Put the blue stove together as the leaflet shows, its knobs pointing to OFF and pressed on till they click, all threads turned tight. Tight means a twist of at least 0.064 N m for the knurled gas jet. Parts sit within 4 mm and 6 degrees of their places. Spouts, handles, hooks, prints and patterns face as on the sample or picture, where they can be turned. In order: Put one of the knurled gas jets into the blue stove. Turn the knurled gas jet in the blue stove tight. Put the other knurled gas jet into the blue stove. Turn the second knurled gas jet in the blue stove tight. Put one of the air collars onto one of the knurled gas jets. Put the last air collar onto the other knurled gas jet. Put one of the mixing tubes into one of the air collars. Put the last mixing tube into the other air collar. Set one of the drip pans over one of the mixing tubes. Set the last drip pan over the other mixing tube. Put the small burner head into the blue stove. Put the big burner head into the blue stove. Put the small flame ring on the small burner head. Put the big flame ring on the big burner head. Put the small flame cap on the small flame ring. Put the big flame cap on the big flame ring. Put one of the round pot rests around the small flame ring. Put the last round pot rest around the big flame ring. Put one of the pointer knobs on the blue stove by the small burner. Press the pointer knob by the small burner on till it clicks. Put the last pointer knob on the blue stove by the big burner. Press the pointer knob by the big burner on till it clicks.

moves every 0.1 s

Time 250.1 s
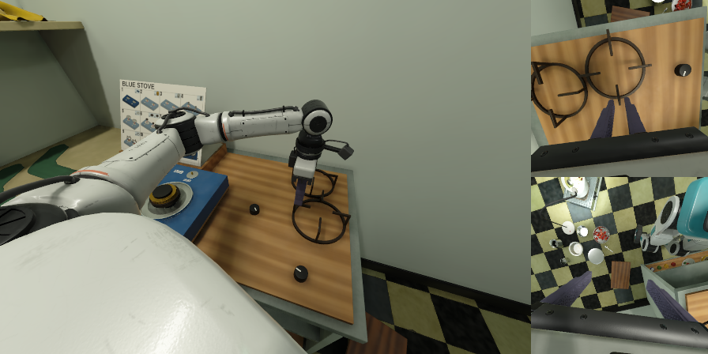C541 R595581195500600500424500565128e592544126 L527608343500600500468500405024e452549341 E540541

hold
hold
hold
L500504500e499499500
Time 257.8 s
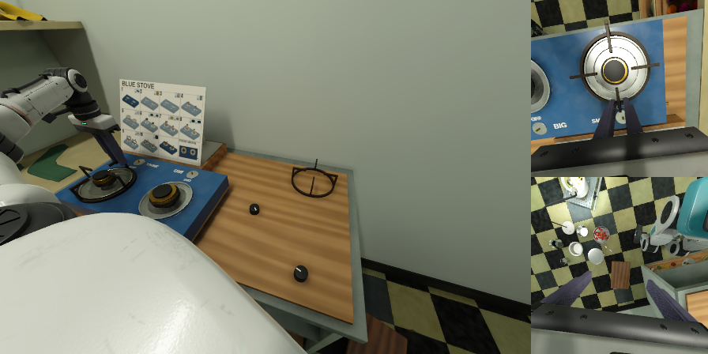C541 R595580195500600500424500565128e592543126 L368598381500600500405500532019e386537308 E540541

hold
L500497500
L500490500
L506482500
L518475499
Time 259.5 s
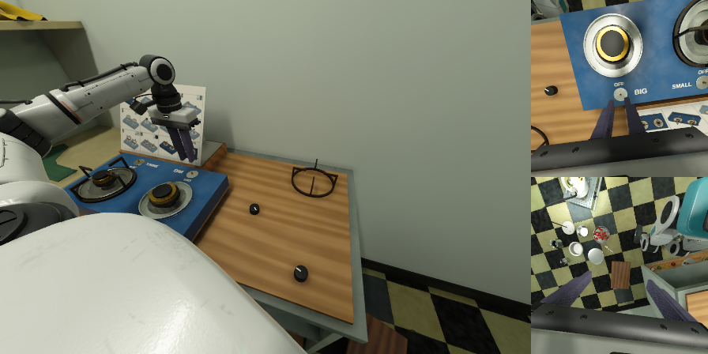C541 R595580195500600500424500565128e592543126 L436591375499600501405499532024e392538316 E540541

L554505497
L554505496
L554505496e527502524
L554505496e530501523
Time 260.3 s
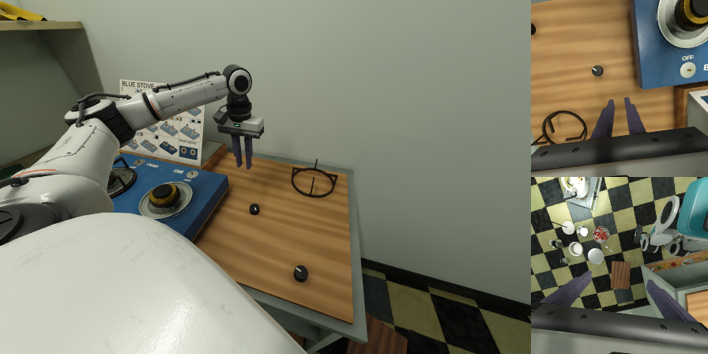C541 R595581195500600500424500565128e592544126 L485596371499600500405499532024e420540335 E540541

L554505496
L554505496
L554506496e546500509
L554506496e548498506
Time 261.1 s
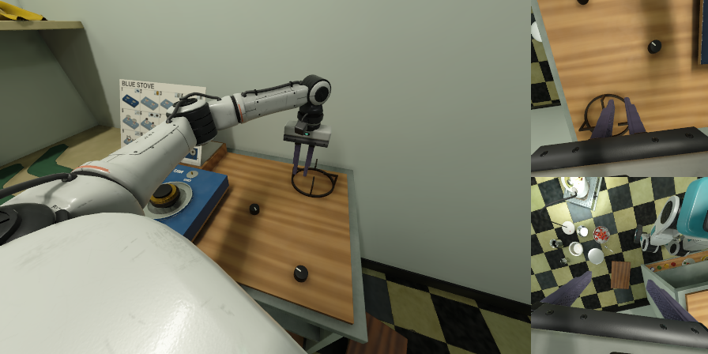C541 R595580195500600500424500565128e592543126 L533601367499600500405499532024e464542340 E540541

L536513498
L521512499
L509510500
L502507501
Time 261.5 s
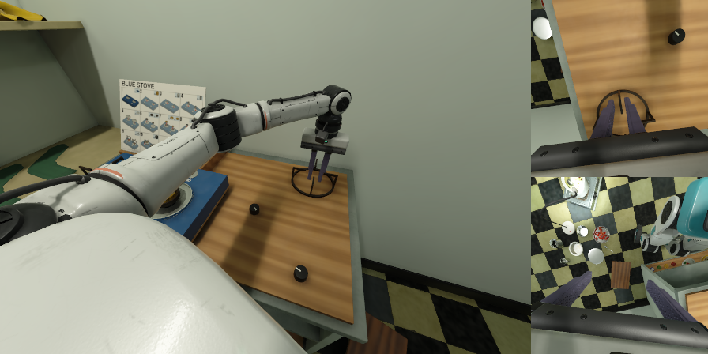C541 R595580195500600500424500565128e592543126 L544606366499600500405500532024e475544337 E540541

L500504500
hold
hold
hold
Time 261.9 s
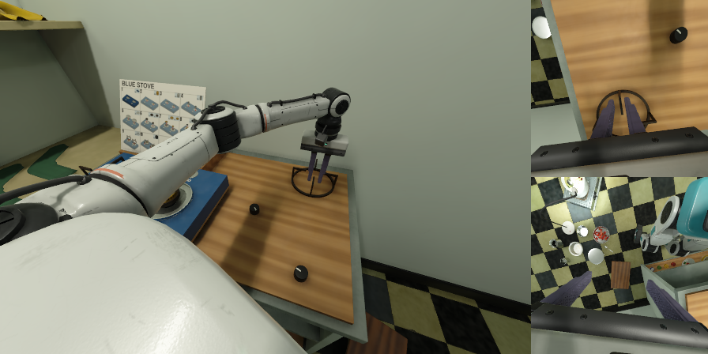C541 R595580195500600500424500565128e592543126 L544607366500600500405500532024e475544337 E540541

L500504500
L499509501
L499515501
L499519500
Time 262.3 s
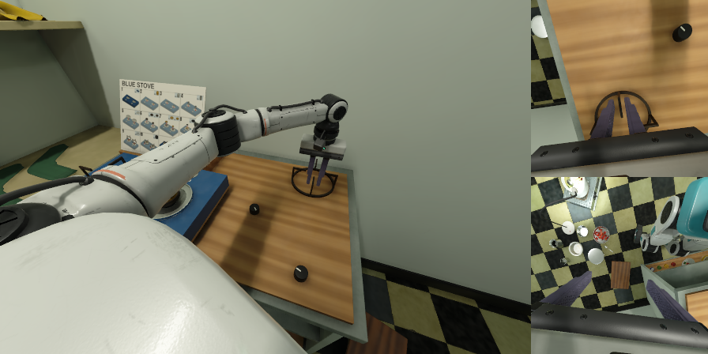C541 R595580195500600500424500565128e592543126 L544612366500600500405500532024e474546337 E540541

L500516500
L500511500
L500505500
hold
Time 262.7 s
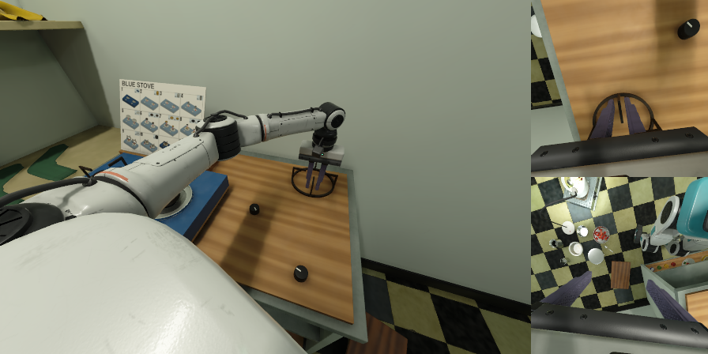C541 R595580195500600500424500565128e592543126 L543617366500600500405500532024e474549337 E540541

hold
L500500500500500500476
hold
hold
hold
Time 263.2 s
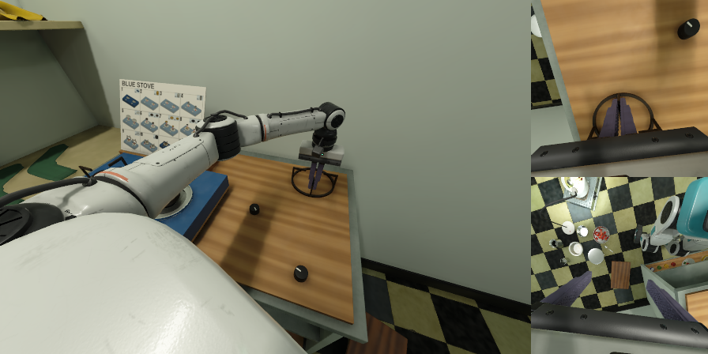C541 R595580195500600500424500565128e592543126 L543617366500600500405500532006e474549337 E540541

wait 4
L499494499
L495488498e493492503
L484481495e477489507
L470477491
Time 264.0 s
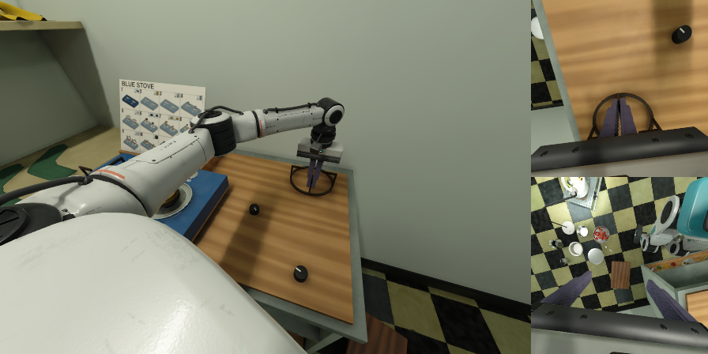C541 R595581195500600500424500565128e591543126 L540612365500600500405500532006e470546338 E540541

L460478488
L454480486
L452482484
L452483484
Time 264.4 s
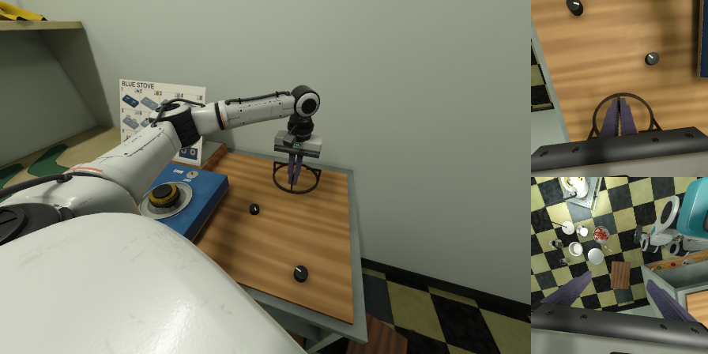C541 R595580195500600500424500565128e592543126 L521604359500600500405500532006e448544341 E540541

L452484484
L452485484
L451485484e451490488
L451484485
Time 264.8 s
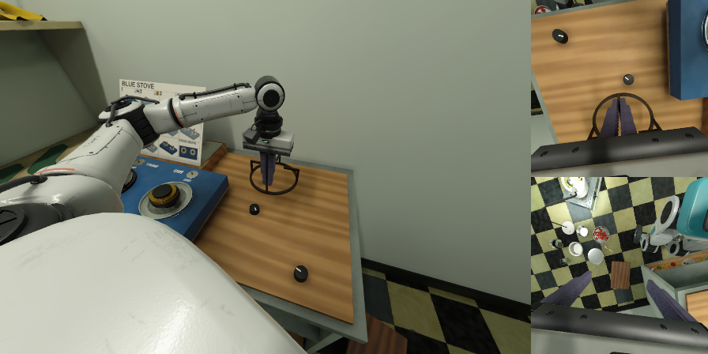C541 R595580195500600500424500565128e592544126 L499597352500600500405500532006e426541337 E540541

L452484485
L452484484
L451484484
L451484485
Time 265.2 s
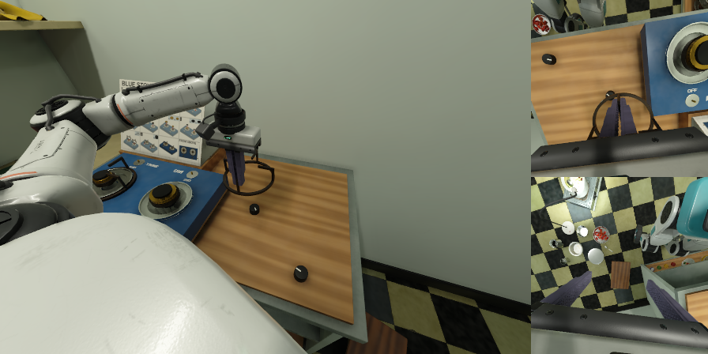C541 R595580195500600500424500565128e592543126 L477591345500600500405500532006e406539328 E540541

L451484485
L452484485
L452484485
L451485484
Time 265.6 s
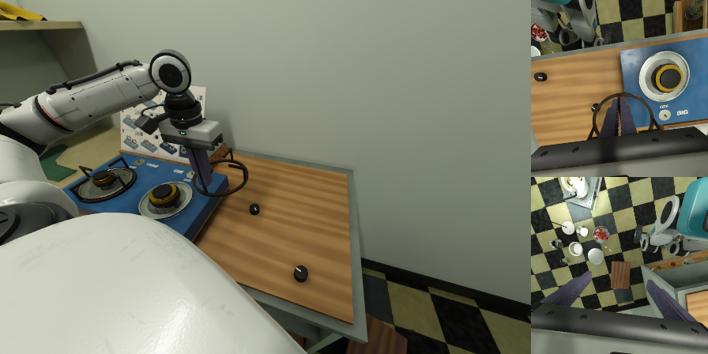C541 R595580195500600500424500565128e592544126 L456584338500600500405500532006e389537311 E540541

L451485484
L452485484500500500500
L452486485e478490447
L452490485e482480441
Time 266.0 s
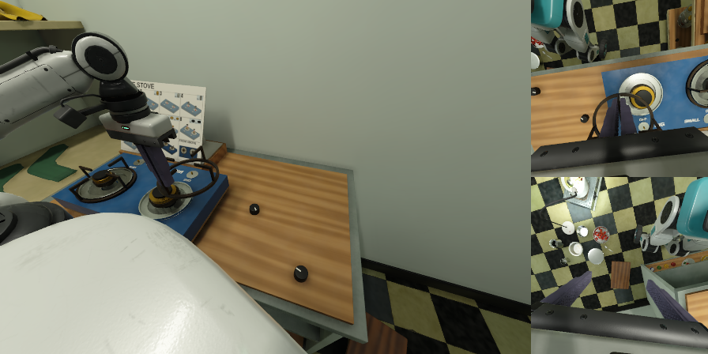C541 R595580195500600500424500565128e592543126 L434578331501600499405501532006e377535289 E540541

L452498485e488475437
L456508486e495475440
L473523492
L490533498
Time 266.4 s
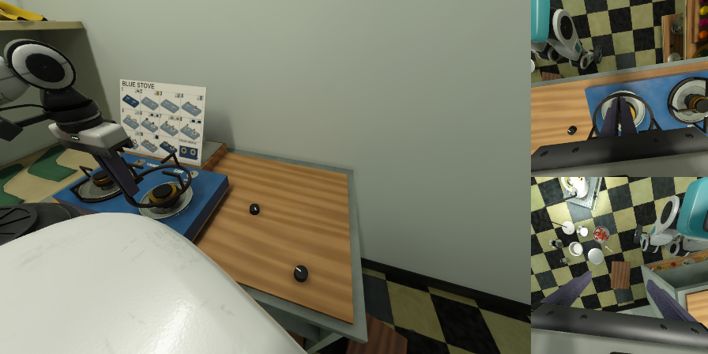C541 R595580195500600500424500565128e592544126 L416582326500600500405501532006e373526266 E540541

L499529500
L501518500
L500509500
L500504500
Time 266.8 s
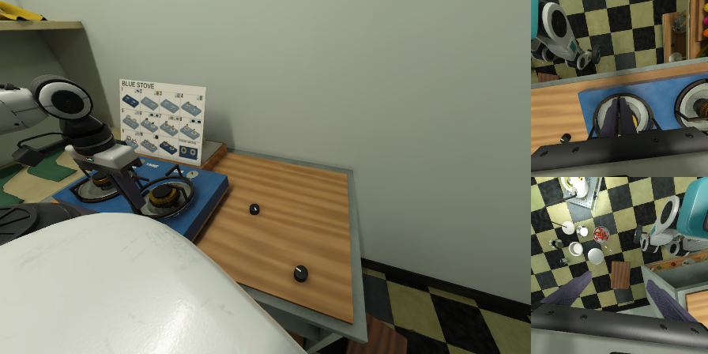C541 R595580195500600500424500565128e592544126 L416592326500600499405500532006e373527265 E540541

hold
hold
hold
hold
L501502501
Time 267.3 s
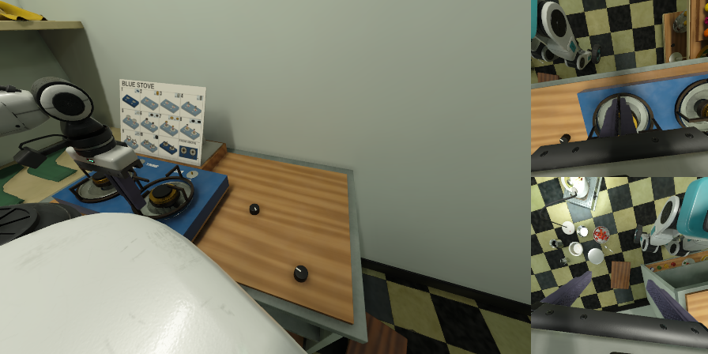C541 R595580195500600500424500565128e592543126 L416593326500600500405500532006e373527265 E540541

L501505501
L500506501
L500506500
L500507500
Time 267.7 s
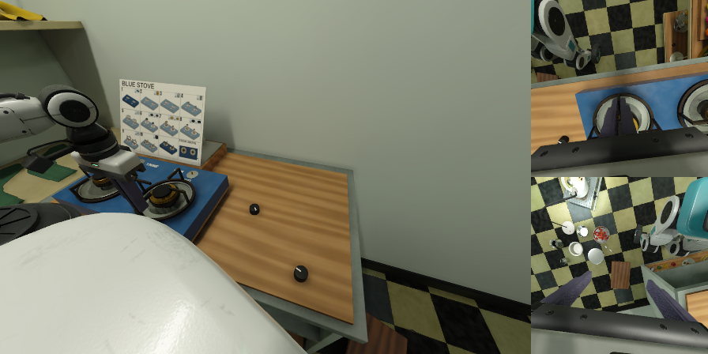C541 R595580195500600500424500565128e592543126 L416596326500600499405500532006e373527265 E540541

L500507500
L500504500
hold
hold
hold
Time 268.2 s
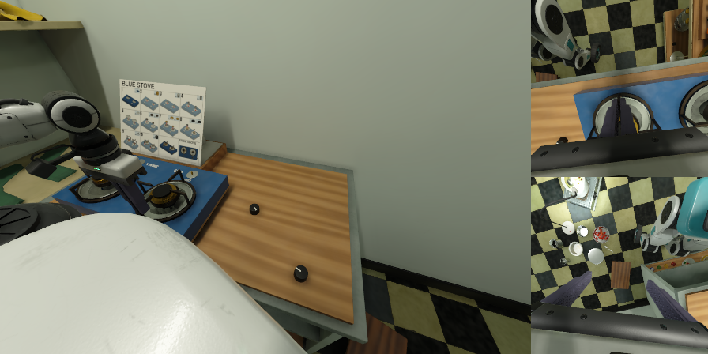C541 R595580195500600500424500565128e592543126 L416598326500600500405500532006e373527264 E540541

L501501500499500500513
hold
hold
L500500500
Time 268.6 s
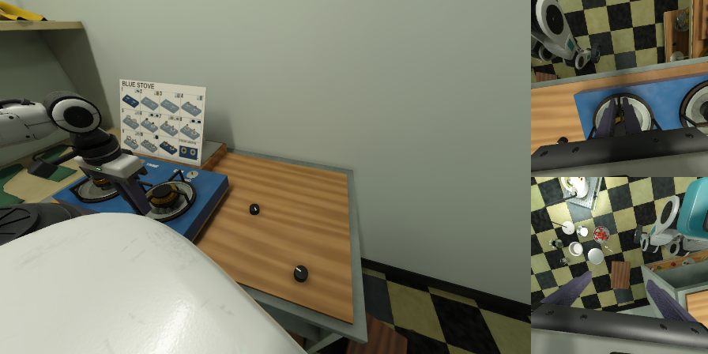C541 R595580195500600500424500565128e592544126 L416598326500600500405500532019e373527265 E540541

hold
hold
L500497500
L500490500
